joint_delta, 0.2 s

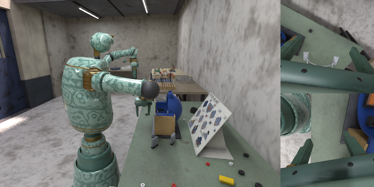R joints 93 33 -99 124 -128 91 -29, 365 -78 905, 0 11 -99, 100 7 1, 70. L joints 162 72 -132 125 155 -118 88, 354 338 1115, 0 0 -100, 0 100 0, 110. Torso joints 306. Base. Camera 195 -1097 1327, 14 96 -26, 99 -15 -2

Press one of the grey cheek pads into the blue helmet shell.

R510626490546548455347500 L500499500500500500501500 B500500500
